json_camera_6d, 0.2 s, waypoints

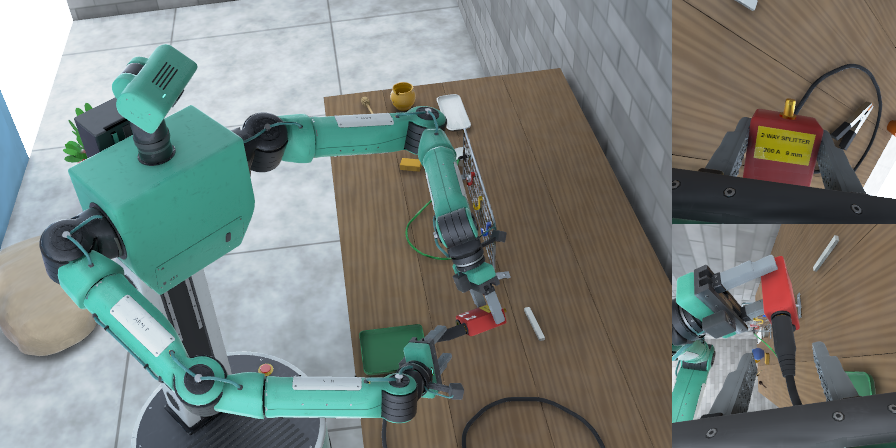R 221 249 1793, 50 -38 78, 21 93 32, 54. L 335 193 1868, 39 89 24, 29 13 -95, 60. Camera 1562, -10 -74 -66
{"right": {"position": [0.221, 0.249, 1.793], "rotation": [0.842, -0.007, -0.540, 0.210, 0.925, 0.316], "gripper": 0.054}, "left": {"position": [0.335, 0.193, 1.868], "rotation": [0.873, -0.440, 0.212, 0.295, 0.130, -0.947], "gripper": 0.060}}

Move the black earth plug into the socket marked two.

{"right": {"position": [0.184, 0.267, 1.742], "rotation": [0.843, -0.016, -0.538, 0.210, 0.930, 0.302], "gripper": 0.054}, "left": {"position": [0.380, 0.207, 1.866], "rotation": [0.916, -0.391, 0.093, 0.221, 0.296, -0.929], "gripper": 0.050}}
